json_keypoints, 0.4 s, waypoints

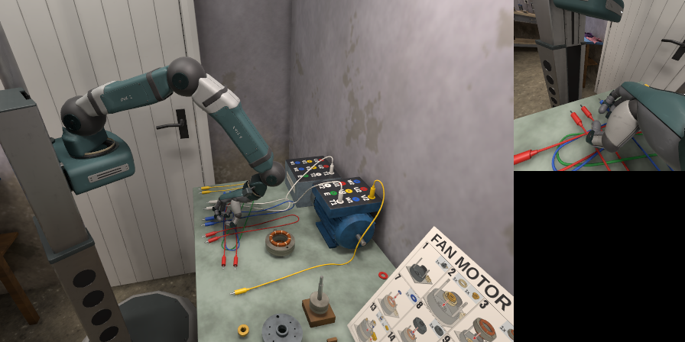R 292 -313 41, -48 -8 -87, -14 99 -1, 9, tips 18 29 106, 18 64 108, 7 43 74. Base. Camera -112 -967 657, 56 67 -49, 75 -66 -3
{"arm": {"points": [349.8, -303.8, 146.0, 293.8, -327.4, 41.5, 289.5, -298.4, 41.4], "thumb": [17.7, 29.4, 106.5], "index": [17.6, 64.1, 107.9], "middle": [6.6, 43.4, 73.7]}, "base": [0.0, 0.0, 0.000]}

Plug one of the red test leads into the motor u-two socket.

{"arm": {"points": [338.7, -299.8, 139.7, 286.3, -317.1, 32.1, 280.0, -288.5, 34.6], "thumb": [17.3, 29.0, 106.1], "index": [17.4, 63.8, 107.8], "middle": [6.6, 43.5, 73.8]}}
